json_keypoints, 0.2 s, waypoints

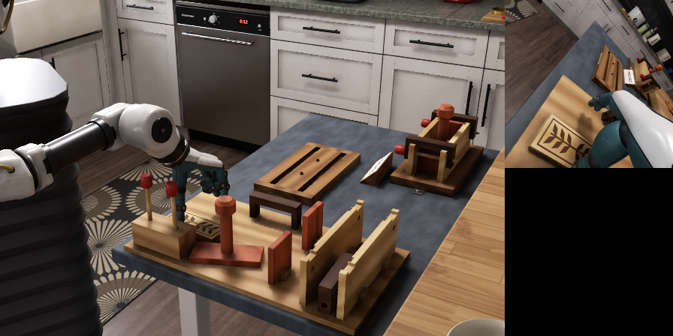R 320 -301 54, 7 -11 -99, 91 42 2, 96, tips 15 -12 123, 24 106 124, 6 107 125, -10 40 66, -21 39 60. Base. Camera -92 -1276 638, 43 79 -43, 88 -48 -1
{"arm": {"points": [310.8, -287.2, 172.7, 267.1, -325.4, 52.6, 372.1, -276.1, 54.9], "thumb": [15.0, -12.1, 123.0], "index": [23.7, 105.7, 124.3], "middle": [6.0, 106.6, 125.4], "ring": [-10.1, 40.0, 66.4], "little": [-21.4, 38.9, 59.6]}, "base": [0.0, 0.0, 0.000]}

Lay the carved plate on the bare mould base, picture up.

{"arm": {"points": [311.4, -289.1, 171.9, 267.3, -326.4, 51.8, 372.3, -277.1, 53.9], "thumb": [14.9, -12.3, 123.5], "index": [23.6, 105.8, 124.5], "middle": [6.0, 106.8, 125.3], "ring": [-10.2, 40.2, 66.3], "little": [-20.8, 39.4, 59.4]}, "base": [0.5, 0.3, -0.001]}
